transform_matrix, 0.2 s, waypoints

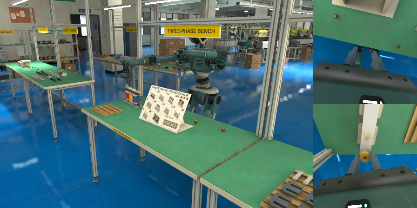R 538 -521 973, 0 0 -100, 98 21 0, 30. L 420 123 1124, 0 0 -100, 0 -100 0, 43. Base. Camera 1843 1436 1506, -63 -72 -30, -75 66 0
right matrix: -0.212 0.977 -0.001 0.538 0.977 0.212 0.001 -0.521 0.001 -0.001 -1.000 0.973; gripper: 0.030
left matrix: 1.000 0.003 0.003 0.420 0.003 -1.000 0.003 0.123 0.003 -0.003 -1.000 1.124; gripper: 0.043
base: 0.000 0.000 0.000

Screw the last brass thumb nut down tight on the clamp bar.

right matrix: 0.289 0.957 -0.001 0.539 0.957 -0.289 0.001 -0.522 0.001 -0.001 -1.000 0.973; gripper: 0.000
left matrix: 1.000 0.003 0.002 0.421 0.003 -1.000 0.003 0.123 0.002 -0.003 -1.000 1.124
